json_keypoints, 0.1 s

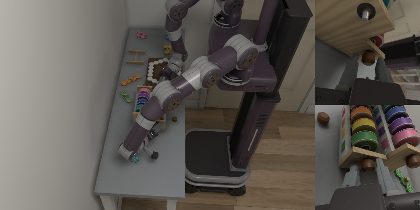R 365 54 54, 41 80 -43, 73 0 68, 33. L 370 280 55, -43 -81 -41, -68 0 73, 33. Base. Camera 310 1069 1106, 5 -66 -75, -100 -7 0
{"right": {"points": [315.7, -42.0, 106.0, 345.4, 54.5, 36.0, 384.0, 54.3, 72.1]}, "left": {"points": [421.7, 376.5, 103.4, 351.5, 279.9, 74.2, 388.1, 279.9, 35.2]}, "base": [0.0, 0.0, 0.000]}

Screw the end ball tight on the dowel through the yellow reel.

{"right": {"points": [311.9, -42.3, 101.8, 352.2, 54.4, 40.2, 378.2, 54.2, 69.2]}, "left": {"points": [424.8, 375.8, 97.6, 356.7, 278.9, 70.1, 380.2, 278.7, 39.6]}, "base": [0.0, 0.1, 0.000]}
